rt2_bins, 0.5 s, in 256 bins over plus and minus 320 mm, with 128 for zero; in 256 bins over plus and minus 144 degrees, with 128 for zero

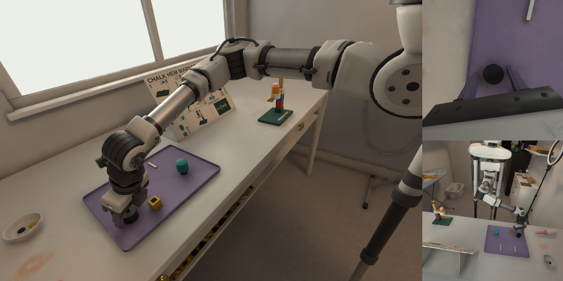R 769 242 27, 35 6 -94, 17 -99 0, 60. Base. Camera 368 419 436, 46 -72 -52, -87 -47 -11

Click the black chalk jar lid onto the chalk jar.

0 128 128 127 128 128 128 181 128 128 128
